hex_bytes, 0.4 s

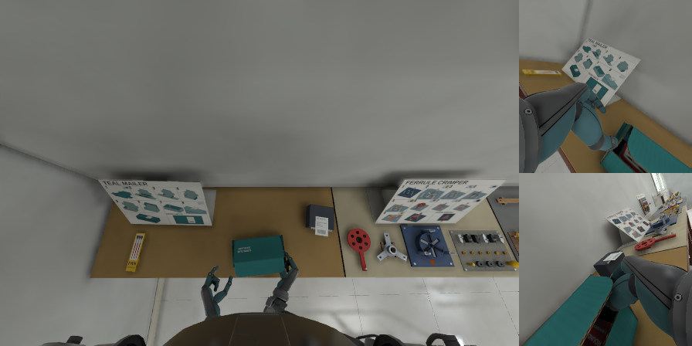R 106 858 -57, -25 39 89, 94 -12 31, 0, tips 16 40 124, 16 53 125, 7 45 62, -10 43 56. L -148 808 -128, 43 55 72, 83 8 -55, 34, tips 15 -13 124, 15 -81 125, 6 -43 74, -10 -40 66. Base. Head 0 69. Camera 1696, 0 93 36, 100 0 0

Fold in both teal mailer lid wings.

800800800800800800FFF80080080080080080080080080080080080090C75983A4658CD86C89980083C8048037BB807800800800800800800800800800800800
